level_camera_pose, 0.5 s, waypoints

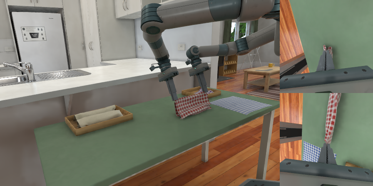R 395 309 1163, 22 91 -35, -49 41 77, 2. L 181 309 1029, 22 91 -34, -49 41 77, 2. Base. Camera 413, -1 25 97, 100 5 0
R599577541522591465451541577002 L545577507522591466451541577002 B500500500

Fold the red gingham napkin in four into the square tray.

R594587549523590463452544576004 L540587515524590463452544576002
